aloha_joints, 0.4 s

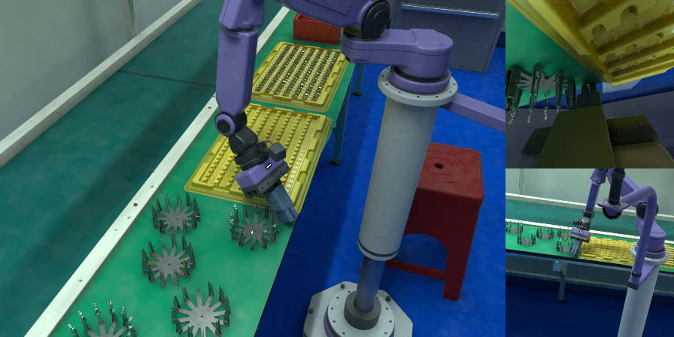R joints 52 -41 59 114 64 43 10, 383 -29 19, -8 64 -76, -99 -12 0, 3. Camera 904 396 673, -55 -55 -62, -71 71 0
[0.913, -0.722, 1.030, 1.984, 1.122, 0.751, 0.178, 0.04]

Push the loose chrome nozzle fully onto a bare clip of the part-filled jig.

[0.916, -0.724, 1.019, 1.989, 1.113, 0.753, 0.167, 0.01]
